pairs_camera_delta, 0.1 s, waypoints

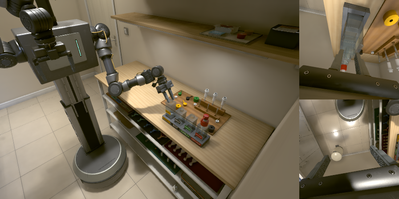R -392 -114 667, 2 79 61, 74 -42 52, 110. L 142 0 1035, 43 89 15, 76 -44 47, 31. Base. Camera 819, -2 -79 -61

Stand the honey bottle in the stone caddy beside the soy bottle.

R: position x=+0 y=+0 z=+1 | L: position x=-4 y=+2 z=+1 grip=-7 | base forward=+0 left=+0 turn_left=+0.0
